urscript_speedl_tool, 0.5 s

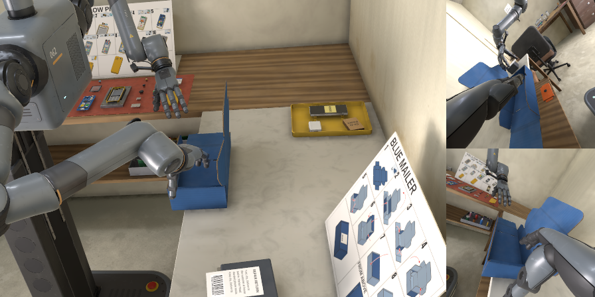R -172 748 1014, -8 97 23, 42 -18 89, 96, tips 17 -13 122, 29 106 123, 6 107 125, -18 107 121. L -236 771 1403, 19 96 -18, -21 22 95, 23, tips 61 -99 78, 32 -136 104, 6 -142 111, -21 -135 105. Base. Camera 1686, -5 55 83, 100 10 0

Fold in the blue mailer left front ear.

speedl(in_tool([0.000, 0.000, 0.000, 0.00, 0.00, 0.00]), a=5) # right
rq_move(0) # right
set_thumb([0.000, 0.000, 0.000]) # right
set_index([0.000, 0.000, 0.000]) # right
set_middle([0.000, 0.000, 0.000]) # right
set_ring([0.000, 0.000, 0.000]) # right
speedl(in_tool([0.000, 0.000, 0.000, 0.00, 0.00, 0.00]), a=5) # left
rq_move(255) # left
set_thumb([-0.046, 0.033, 0.021]) # left
set_index([-0.004, 0.038, 0.023]) # left
set_middle([0.000, 0.152, -0.108]) # left
set_ring([0.014, 0.169, -0.097]) # left
set_base([0.000, 0.000, 0.000])
